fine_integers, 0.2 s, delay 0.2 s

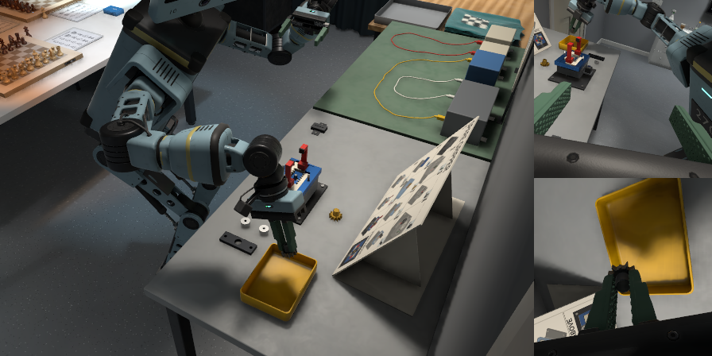R 537 -647 114, 30 -27 -91, -88 28 -38, 15. L 462 67 261, -27 -94 -21, -96 27 4, 110. Base. Camera 610 -1293 870, -13 74 -66, 98 18 0
53715,-64687,11379,-17230,24386,-6184,1487,46213,6693,26116,11589,-14748,8881,11000,0,0,0

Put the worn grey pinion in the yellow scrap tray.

53122,-66912,8342,-17265,24503,-6133,0,46222,6712,26111,11585,-14747,8879,11000,-15,8,-1
